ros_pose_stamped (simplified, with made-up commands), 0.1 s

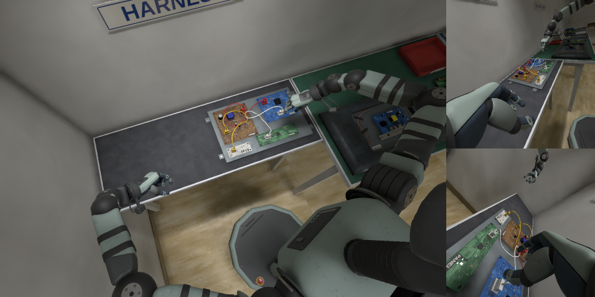R 444 -370 133, 15 9 -98, 49 86 16, 25, tips 12 13 104, 13 65 105, 5 36 62, -8 34 55. L 514 217 188, -50 -34 -80, -56 83 -1, 12, tips 13 -22 104, 12 -57 105, 5 -37 62, -8 -34 55. Base. Camera 280 179 985, 25 -24 -94, -67 -74 1
right_pose: {position: {x: 0.4438, y: -0.3705, z: 0.1327}, orientation: {x: 0.259, y: 0.962, z: 0.065, w: 0.058}}
right_gripper: {position: 0.0254}
right_thumb: {thumb_x: 0.0125, thumb_y: 0.0128, thumb_z: 0.1042}
right_index: {index_x: 0.0129, index_y: 0.0653, index_z: 0.1054}
right_middle: {middle_x: 0.0053, middle_y: 0.0362, middle_z: 0.0623}
right_ring: {ring_x: -0.0084, ring_y: 0.0335, ring_z: 0.0553}
left_pose: {position: {x: 0.5143, y: 0.2169, z: 0.1885}, orientation: {x: 0.274, y: -0.907, z: 0.096, w: 0.304}}
left_gripper: {position: 0.0123}
left_thumb: {thumb_x: 0.0128, thumb_y: -0.0219, thumb_z: 0.1044}
left_index: {index_x: 0.0123, index_y: -0.0569, index_z: 0.1049}
left_middle: {middle_x: 0.0053, middle_y: -0.0368, middle_z: 0.0623}
left_ring: {ring_x: -0.0082, ring_y: -0.0337, ring_z: 0.0554}
base: {forward: 0.0000, left: 0.0000, turn_left: 0.000}

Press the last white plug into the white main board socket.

right_pose: {position: {x: 0.4408, y: -0.3534, z: 0.1674}, orientation: {x: 0.321, y: 0.939, z: 0.113, w: 0.038}}
right_thumb: {thumb_x: 0.0127, thumb_y: 0.0130, thumb_z: 0.1042}
right_index: {index_x: 0.0128, index_y: 0.0654, index_z: 0.1054}
right_middle: {middle_x: 0.0050, middle_y: 0.0367, middle_z: 0.0626}
right_ring: {ring_x: -0.0084, ring_y: 0.0334, ring_z: 0.0557}
left_pose: {position: {x: 0.5136, y: 0.2169, z: 0.1890}, orientation: {x: 0.275, y: -0.907, z: 0.096, w: 0.304}}
left_gripper: {position: 0.0122}
left_thumb: {thumb_x: 0.0129, thumb_y: -0.0219, thumb_z: 0.1050}
left_index: {index_x: 0.0119, index_y: -0.0571, index_z: 0.1048}
left_middle: {middle_x: 0.0044, middle_y: -0.0367, middle_z: 0.0624}
left_ring: {ring_x: -0.0082, ring_y: -0.0336, ring_z: 0.0547}
